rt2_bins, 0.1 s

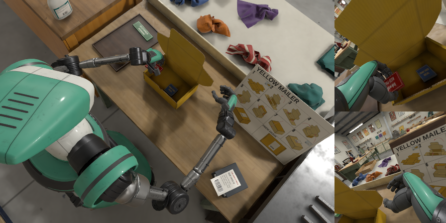R 609 -216 183, 23 85 -47, 96 -26 0, 29, tips 15 25 124, 22 69 125, 4 69 125, -12 68 121, -28 70 109. L 507 87 124, -1 0 -100, -100 -5 1, 46, tips 15 -15 124, 21 -76 126, 4 -76 125, -13 -75 121, -28 -90 109. Base. Camera 82 -346 1183, 27 20 -94, 71 -70 5

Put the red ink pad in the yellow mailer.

0 128 128 128 128 128 128 179 128 128 128 128 128 128 128 128 128 128 128 128 128 128 128 132 119 118 127 128 126 174 128 128 128 128 128 128 128 128 128 128 128 128 128 128 128 128 128 128
